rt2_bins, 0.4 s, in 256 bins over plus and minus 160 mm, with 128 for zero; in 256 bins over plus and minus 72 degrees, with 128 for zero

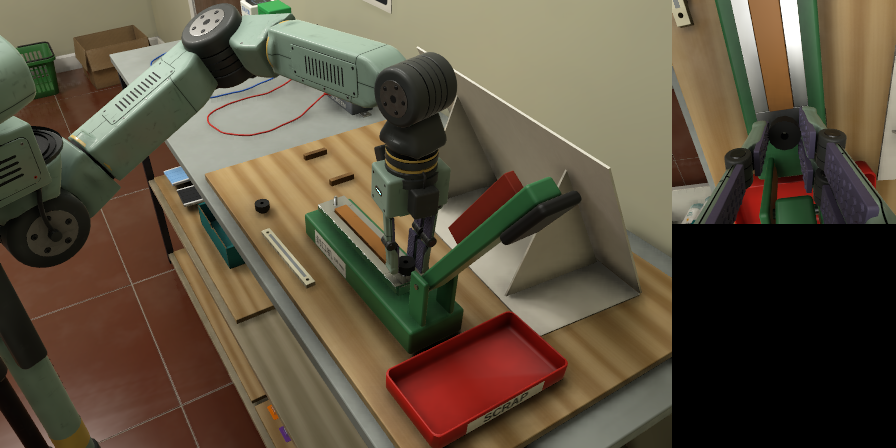R 501 -431 114, 0 0 -100, 84 -54 0, 25. Camera -28 -731 638, 62 49 -61, 60 -80 -3

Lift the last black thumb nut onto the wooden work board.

0 126 129 140 128 128 123 210
